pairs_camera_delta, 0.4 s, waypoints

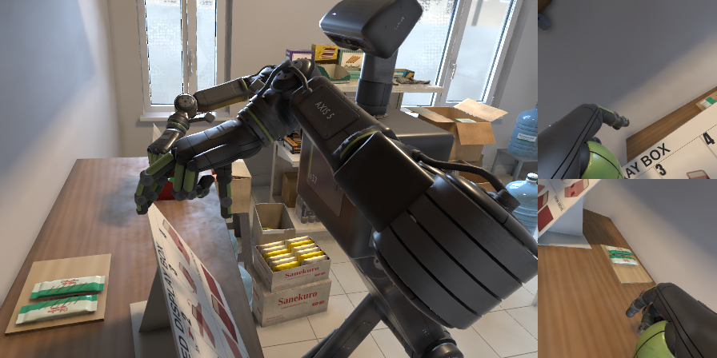R -286 -4 1101, -1 98 22, -46 19 -87, 38, tips 15 10 124, 15 83 125, 6 43 75, -10 40 66, -22 39 60. L -114 38 535, -30 90 31, 89 14 44, 96, tips 16 12 123, 23 -101 126, 6 -106 126, -10 -40 66, -21 -39 59. Base. Camera 597, 7 -91 -42

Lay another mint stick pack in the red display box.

R: position x=-66 y=+67 z=-125 rotation rx=+2.9 ry=-20.1 rz=-4.6 grip=+1 thumb thumb_x=+0 thumb_y=-2 thumb_z=+0 index index_x=+0 index_y=+1 index_z=+0 middle middle_x=+0 middle_y=+0 middle_z=+0 ring ring_x=+0 ring_y=+0 ring_z=+0 little little_x=+0 little_y=+0 little_z=+0 | L: position x=-1 y=+0 z=+0 thumb thumb_x=+0 thumb_y=-1 thumb_z=+1 index index_x=+0 index_y=-4 index_z=-2 middle middle_x=+0 middle_y=+0 middle_z=+0 ring ring_x=+0 ring_y=+0 ring_z=+0 little little_x=+0 little_y=+0 little_z=+0 | base forward=+0 left=+0 turn_left=+0.0
